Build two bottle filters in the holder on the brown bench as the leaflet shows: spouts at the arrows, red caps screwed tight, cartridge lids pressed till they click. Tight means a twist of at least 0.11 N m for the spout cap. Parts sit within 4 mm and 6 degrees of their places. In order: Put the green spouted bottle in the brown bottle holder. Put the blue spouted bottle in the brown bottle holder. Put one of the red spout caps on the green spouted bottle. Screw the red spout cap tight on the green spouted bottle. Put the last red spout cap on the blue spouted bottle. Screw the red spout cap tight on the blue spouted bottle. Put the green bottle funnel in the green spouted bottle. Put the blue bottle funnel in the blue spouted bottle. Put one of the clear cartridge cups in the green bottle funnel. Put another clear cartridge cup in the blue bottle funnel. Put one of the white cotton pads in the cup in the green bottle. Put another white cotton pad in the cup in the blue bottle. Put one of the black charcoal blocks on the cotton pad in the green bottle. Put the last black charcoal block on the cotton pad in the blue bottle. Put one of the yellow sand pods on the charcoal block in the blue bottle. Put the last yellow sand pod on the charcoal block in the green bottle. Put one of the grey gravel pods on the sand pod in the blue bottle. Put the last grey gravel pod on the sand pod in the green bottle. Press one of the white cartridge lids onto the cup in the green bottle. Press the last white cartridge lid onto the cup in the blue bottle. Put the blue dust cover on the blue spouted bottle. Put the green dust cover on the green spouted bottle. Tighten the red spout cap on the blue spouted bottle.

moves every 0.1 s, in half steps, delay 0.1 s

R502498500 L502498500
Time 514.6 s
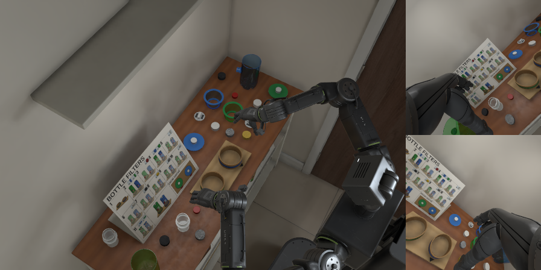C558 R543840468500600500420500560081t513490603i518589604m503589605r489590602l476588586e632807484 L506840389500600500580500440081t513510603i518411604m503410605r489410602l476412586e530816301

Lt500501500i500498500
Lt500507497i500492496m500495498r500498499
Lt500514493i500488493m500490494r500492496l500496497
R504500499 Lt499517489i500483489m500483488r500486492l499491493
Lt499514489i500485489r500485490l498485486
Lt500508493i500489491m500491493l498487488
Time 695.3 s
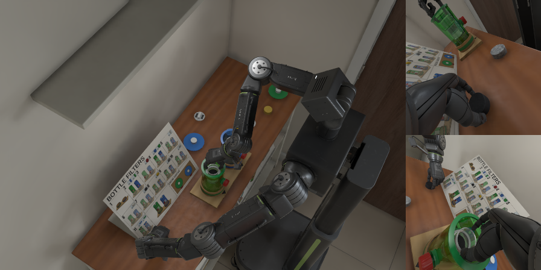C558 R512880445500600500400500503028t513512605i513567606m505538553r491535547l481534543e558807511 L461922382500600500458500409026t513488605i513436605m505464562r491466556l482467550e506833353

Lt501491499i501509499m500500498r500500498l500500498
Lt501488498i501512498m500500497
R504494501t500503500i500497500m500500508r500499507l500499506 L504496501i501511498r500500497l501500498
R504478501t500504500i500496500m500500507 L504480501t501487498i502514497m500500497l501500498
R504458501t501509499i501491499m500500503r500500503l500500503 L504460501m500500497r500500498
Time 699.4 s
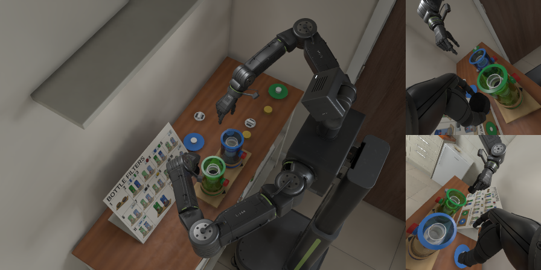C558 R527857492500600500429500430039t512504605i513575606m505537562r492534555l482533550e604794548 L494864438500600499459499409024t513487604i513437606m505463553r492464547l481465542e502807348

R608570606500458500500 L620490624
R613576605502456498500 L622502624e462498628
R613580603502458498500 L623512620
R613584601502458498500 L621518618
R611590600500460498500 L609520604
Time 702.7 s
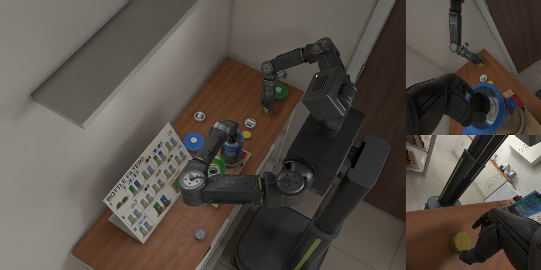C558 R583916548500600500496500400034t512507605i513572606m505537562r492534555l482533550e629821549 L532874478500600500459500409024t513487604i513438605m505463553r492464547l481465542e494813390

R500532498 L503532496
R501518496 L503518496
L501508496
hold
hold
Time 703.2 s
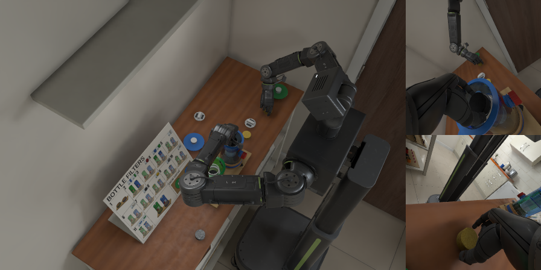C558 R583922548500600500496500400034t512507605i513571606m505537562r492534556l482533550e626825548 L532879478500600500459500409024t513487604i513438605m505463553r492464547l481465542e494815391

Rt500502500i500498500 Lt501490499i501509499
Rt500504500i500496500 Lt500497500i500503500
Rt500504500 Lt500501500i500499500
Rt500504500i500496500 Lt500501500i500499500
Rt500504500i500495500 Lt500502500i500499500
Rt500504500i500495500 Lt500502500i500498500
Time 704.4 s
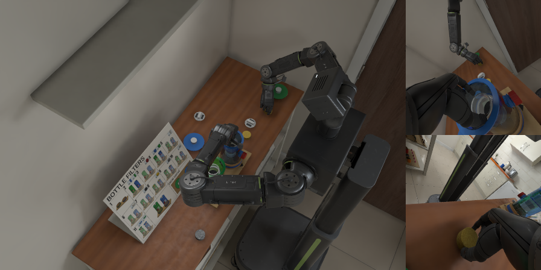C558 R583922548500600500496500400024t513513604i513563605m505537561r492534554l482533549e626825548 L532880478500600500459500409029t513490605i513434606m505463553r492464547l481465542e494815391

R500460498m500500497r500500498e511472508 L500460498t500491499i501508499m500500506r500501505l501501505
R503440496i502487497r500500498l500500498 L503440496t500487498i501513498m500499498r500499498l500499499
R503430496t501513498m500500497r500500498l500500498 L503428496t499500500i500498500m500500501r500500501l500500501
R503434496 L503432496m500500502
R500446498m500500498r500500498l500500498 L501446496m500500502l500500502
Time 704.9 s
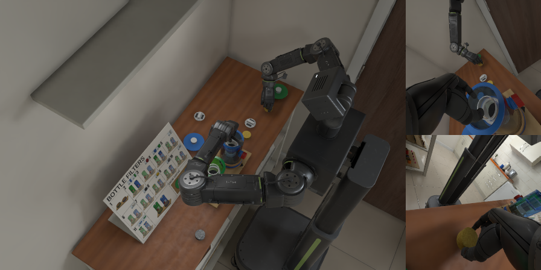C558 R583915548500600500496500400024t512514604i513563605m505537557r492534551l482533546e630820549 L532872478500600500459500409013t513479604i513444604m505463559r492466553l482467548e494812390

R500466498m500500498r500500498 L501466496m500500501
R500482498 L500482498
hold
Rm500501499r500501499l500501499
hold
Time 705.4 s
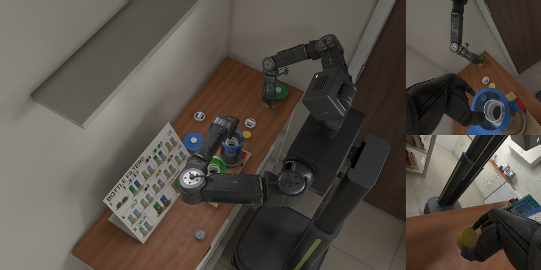C558 R583908548500600500496500400024t512514604i513563605m505537554r492533549l482533544e633817549 L532865478500600500459500409023t512486605i513436605m505464562r492466555l482467550e493808389

hold
R483476475 L484498470
R464452453t502513498i501488498r499501499l500501499 L464496438e499488435
R440422423 L439492401
R427404401e489466507 L425490374
R417396387500502500500e477466507 L415490359
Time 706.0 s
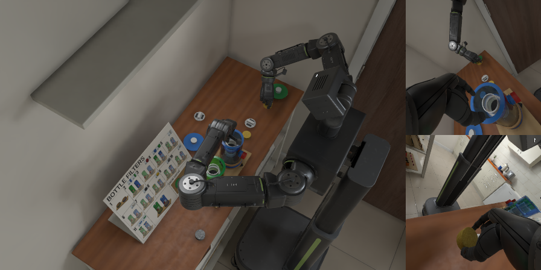C558 R579903543500600500496500400024t513514604i513563605m505538553r491535548l482535543e633815550 L528865472500600500459500409023t512486605i513436605m505464562r492466555l482467550e493807381

R412394381e463468507 L413490357
R410394378e451474505 L421490370
R412396377e435470505 L436492394
R414396375 L459494430
R415398373 L479498461
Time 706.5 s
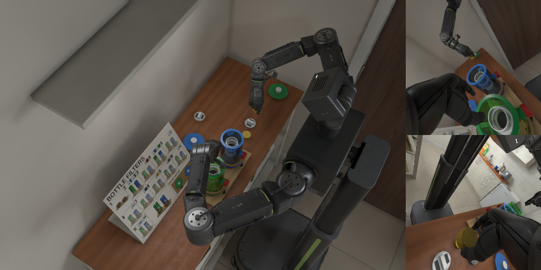C558 R562883521500600501495501400024t513514604i513563605m505538553r491535547l482535543e627809551 L512863446500600501459501409023t512486605i513436605m505464562r492466555l482467550e500805353

R413402371
R412410366e387468484 L499498494
R410434362e373472472
R408458362498498502500e366480463
R416492375e373496458
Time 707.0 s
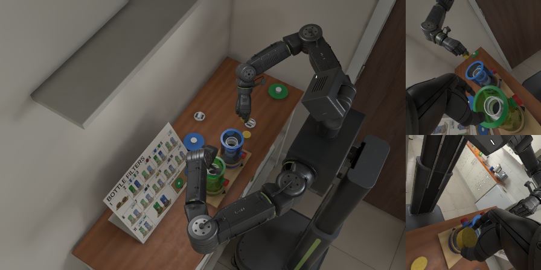C558 R545865496501600501496501400024t513514604i513563605m505538553r491535547l482535543e608803549 L509863442500600500459500409023t512486605i513436605m505464562r492466555l482467550e502805349

R430514397
R453520433
hold
R492506487
hold
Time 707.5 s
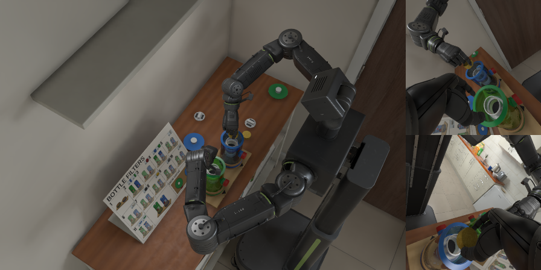C558 R533866478501600501496501400024t513514604i513563605m505538553r491535547l482535543e589803542 L509863441500600500459500409023t512486605i513436605m505464562r492466555l482467550e502805349

hold
hold
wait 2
R504500501
R504500503 L504500503
hold
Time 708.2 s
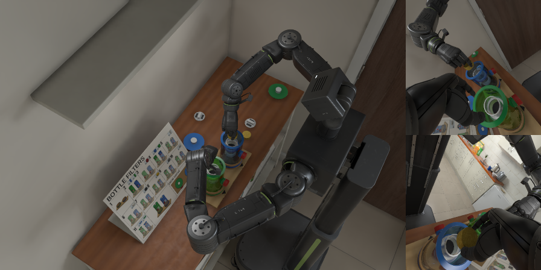C558 R532866477500600500496500400024t513514604i513563605m505538553r491535547l482535543e589803542 L509863441500600500459500409023t512486605i513436605m505464562r492466555l482467550e502805349

hold
hold
hold
R504510499
R505522497
R505538497
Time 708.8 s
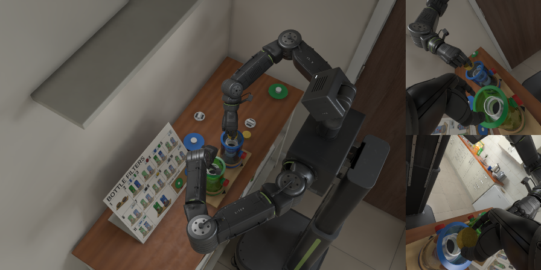C558 R532867478500600500496500400024t513514604i513563605m505538553r491535547l482535543e589803542 L509863442500600500459500409023t512486605i513436605m505464562r492466555l482467550e502805349

R505550497
R504554499
R504554501
R504544501
R502532500e495516495
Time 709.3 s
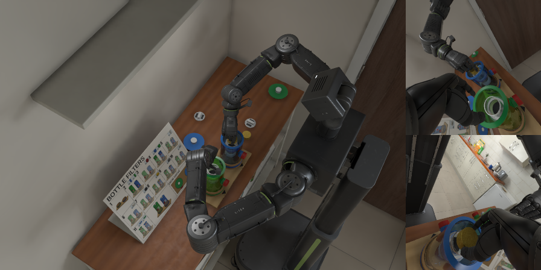C558 R532876477500600500496500400024t513514604i513563605m505538553r491535547l482535543e588809541 L509863442500600500459500409023t512486605i513436605m505464562r492466555l482467550e502805349

R502518500e493506495
Rt500510499i501490499r500501500
Rt500503500i500497500
Rt500499500i500501500r500499500
Rt500499500r500499500
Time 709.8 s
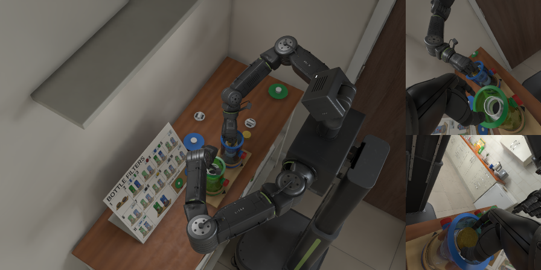C558 R532880477500600500496500400025t513513605i513564606m505538553r491536547l482535543e587810540 L509863442500600500459500409023t512486605i513436605m505464562r492466555l482467550e502805349

Rt500498500i500502500
Rt500498500i500502500
Ri500503500m500499503r500500503l500499503
Rm500499506r500499503
R502496498t500504500i500498500m500499509r500499508l501498507
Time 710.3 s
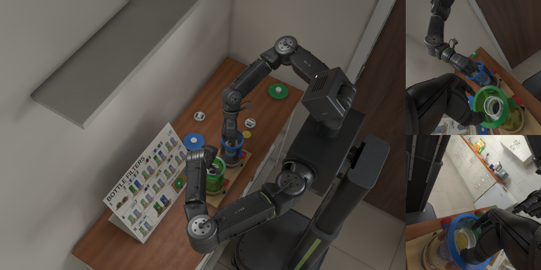C558 R532880477500600500496500400029t513511605i513567606m505537555r491535549l482534544e587810541 L509863442500600500459500409023t512486605i513436605m505464562r492466555l482467550e502805349

R502480498t500505500i500495500m500500506r500499505
R504460499t500509499i500491499m500500501r500500502l501500502
R504438501t500513498i501487498m500500497r500500497l500500498
R504428501t500499500i500502500m500500501r500500501l500500501
R502432500m500500502
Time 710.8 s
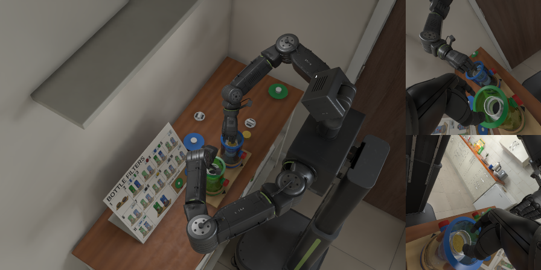C558 R532874477500600500496500400012t513522604i513556604m505536559r492534553l482533548e588808541 L509863442500600500459500409023t512486605i513436605m505464562r492466555l482467550e502805349

R502446498m500500502r500500502l500500502e500468502
R502464498m500500501r500500501e500476500
Re500486500
hold
hold
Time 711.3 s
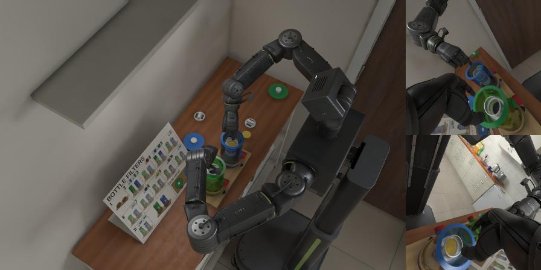C558 R532865477500600500496500400023t513515604i513564605m505536562r492533555l482533550e589803542 L509863442500600500459500409023t512486605i513436605m505464562r492466555l482467550e502805349

hold
hold
R497498522500514500500
R489498547500528500500
R483496576500546500500
R478496598500558500500 L505496505t501502500i500498500
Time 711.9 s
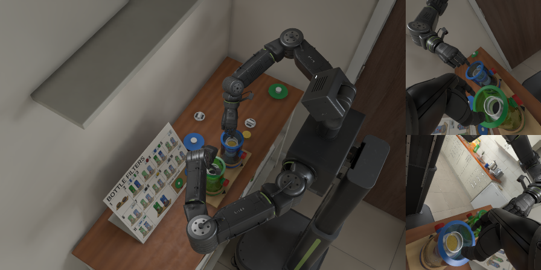C558 R531865481500600500488500401023t513515604i513564605m505536562r492533555l482533550e591802543 L509863442500600500459500409023t512486605i513436605m505464562r492466555l482467550e502805349

R475496610500566500500e557488522 L510484528500494500500t501508500i500492500
R474496615500570500500 L518472559500486500500t501510500i500490500
R472496617500572500500 L529462595500478500500t500508500
R472494617502572500500 L539460623500470500500
R472496617502572500500 L548466636500464500500e461474636
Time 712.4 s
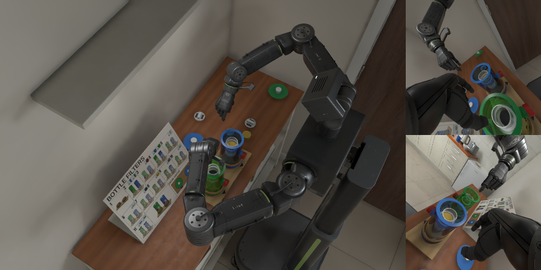C558 R526865502500600500447500415023t513515604i513564605m505536562r492533555l482533550e602801547 L512859451500600500465500406038t513495605i513426605m505464562r492466555l482467550e499804355

R472496617502572500500 L555476641502460500500
R470496615502572502500 L562490638502456500500
R470496611500570502500e510480501 L572502633502454500500
R472496599502562502500e504482501 L583516629502450500500
R478498582502552500500e498482498 L594528624504446501500
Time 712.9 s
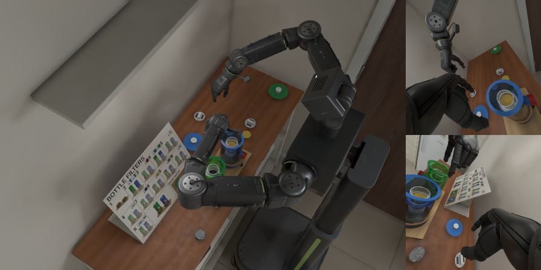C558 R519864524500600500414500449023t513515604i513564605m505536562r492533555l482533550e608798549 L522856477501600498492498400039t513496605i513425605m505464562r492466555l482467550e493801382

R487498553502534500500 L607544616504442503500
R492498527 L617562605504438503500
L617582589504438503500
L611602576504438501500e586582647
L592624561504442501500e594590622
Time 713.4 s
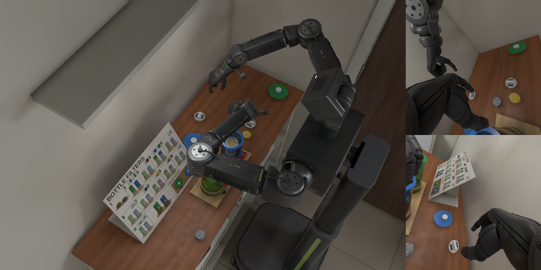C558 R517864533500600500406500466023t513515604i513564605m505536562r492533555l482533550e608796549 L542867499500600498530498405039t513496605i513425605m505464562r492466556l482467550e499810415

L573640553504446501500e601622587
L552654544504450503500e607662545
L535658535502456502500e613680512
L521646525502464502500e610664491
L510624514502472502500e597630483
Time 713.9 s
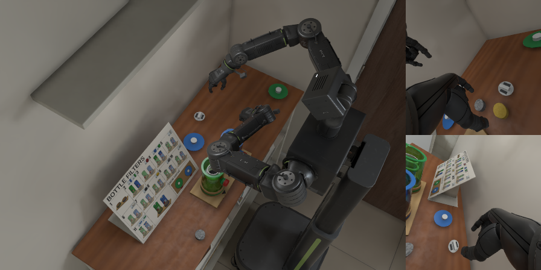C558 R517864533500600500406500466023t513515604i513564605m505536562r492533555l482533550e608795549 L554894510501600500560499420039t513496605i513425605m505464562r492466556l482467550e518834432

R503498496 L505584505502482502500e567584483
L502548498
hold
hold
hold
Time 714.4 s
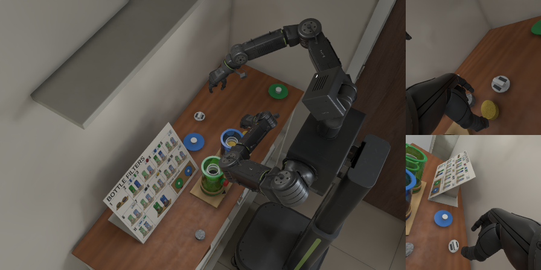C558 R517864533500600500406500466023t513515604i513564605m505536562r492533555l482533550e608795549 L555907511500600500568500426039t513496605i513425605m505464562r492466556l482467550e531851429

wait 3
R501498494 L499500496
R499498492
hold
L501498496
L501498496
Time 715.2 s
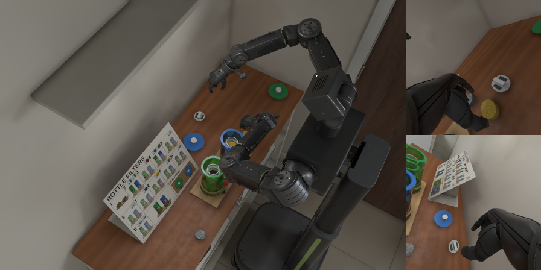C558 R517864533500600500406500466023t513515604i513564605m505536562r492533555l482533550e608795549 L554908511500600500568500426039t513496605i513425605m505464562r492466556l482467550e531852429

hold
hold
L498510498
L496522499t500497500i500503500e515514494
L496540499t500496500i500504500e526528489
L498550498t500498500i500502500e536538485
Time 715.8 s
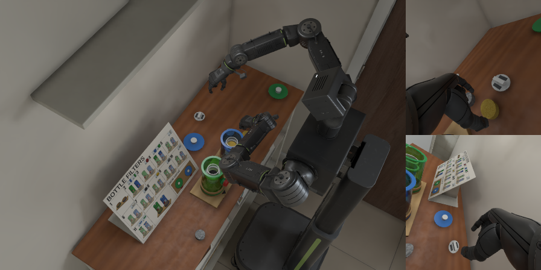C558 R517864533500600500406500466023t513515604i513564605m505536562r492533555l482533550e607795549 L554909511500600500568500426038t513495605i513426605m505464562r492466556l482467550e531852429

L500556498500500500500t500497500i500504500e541540483
L501554496t499500500i499500500e543538484
L501544496t500501500i500499500e534528489
L501534496t500501500
Li500499500
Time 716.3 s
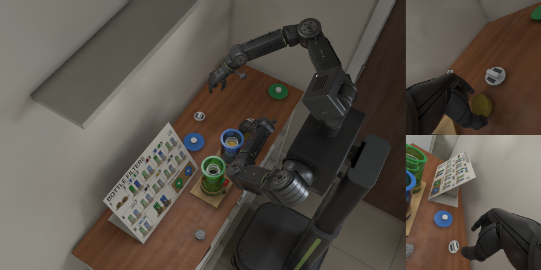C558 R517864533500600500406500466023t513515604i513564605m505536562r492533555l482533550e607795549 L554919511500600499568499426034t512493605i512429605m505464562r492466556l482467550e538859426

hold
hold
Lt500498500i500503500
Lt500496500i500505500
Lt500496500i500505500
Lt500496500i500505500
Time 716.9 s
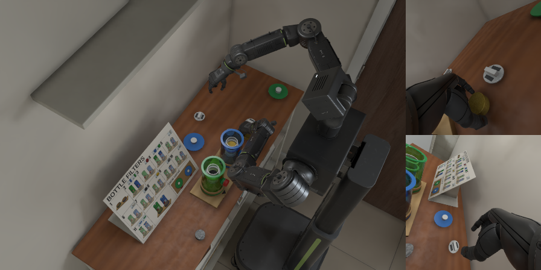C558 R517864533500600500406500466023t513515604i513564605m505536562r492533555l482533550e607795549 L554922511500600500568500426033t513492605i513430605m505464562r492466556l482467550e540860425

Lt500496500i500505500
Lt500496500i500505500
Lt500496500i500505500
Lt500498500i500503500
Lt500493499i501507499m500500499r500500498l500500498
Lt501488498i502512498m500500497
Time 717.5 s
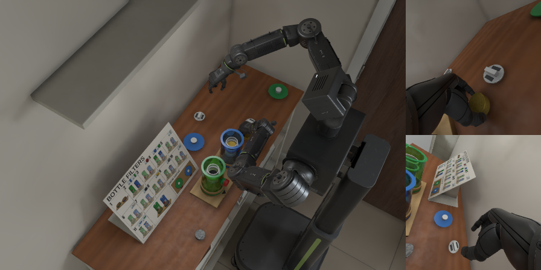C558 R517864533500600500406500466023t513515604i513564605m505536562r492533555l482533550e607795549 L554922511500600500568500426025t513487605i512436606m505464562r492466555l482467550e540860425

L500496498r500500497l501500498
L500480498t501487498i501514497m500500497l501500498
L500460498m500500497r500500498
L500442498r500500498l500500498
L501432496m500500497r500500498l500500498
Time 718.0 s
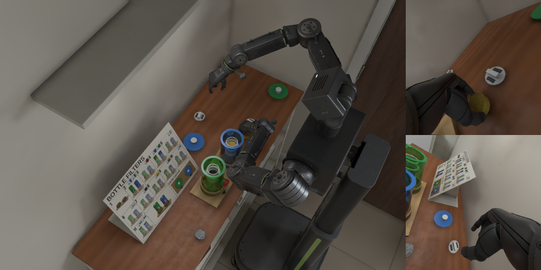C558 R517864533500600500406500466023t513515604i513564605m505536562r492533555l482533550e607795549 L554918511500600500568500426023t513486605i512437605m505464558r492466552l483467547e539860425

L501436496
L500446498m500500497r500500498l500500498
L500466498
hold
Lm500499499r499499498l500499499
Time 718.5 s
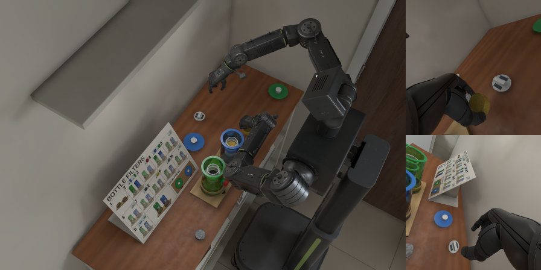C558 R517864533500600500406500466023t513515604i513564605m505536562r492533555l482533550e607795549 L554908511500600500568500426023t513486605i512437605m505464554r492466549l482467544e536858425

hold
hold
L495464493500508500500e465472505
L488426486500516500500e424432512
L477382477500526500500e385392510
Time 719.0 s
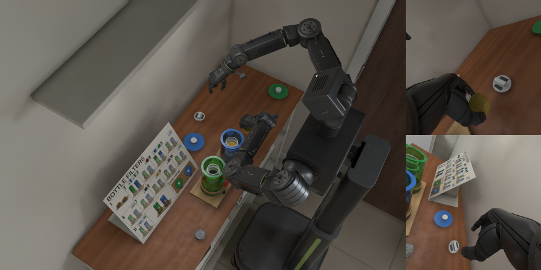C558 R517864533500600500406500466023t513515604i513564605m505536562r492533555l482533550e607795549 L554906511500600500566500425024t513486605i512437605m505463553r491465548l482466543e535857425

L468356465500534500500e370362504
L462340454498542500500e366332491
L457334446498548500500e372302478
L449336432498552500500e382290449
R505502495t500498500i500502500 L443344417498556500500e399310415
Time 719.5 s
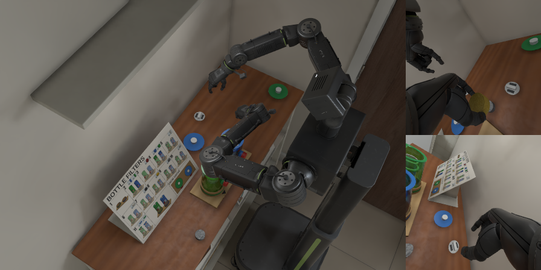C558 R516864533500600500406500466023t513515604i513564605m505536562r492533555l482533550e607795549 L547879505499600501546501411024t513486605i512438605m505463553r491465548l482466543e512832425

R514522486500502500500t500492500i500508500 L434364396496558497500e413346373
R526548475500504500500t500490500i500510500 L428386377496558497500
R540582461500508500500 L425416358498556498500
R551610453500508500500e507546505 L425444346500550498500
R556626445500510500500t500498500e508558503 L423476340500544500500
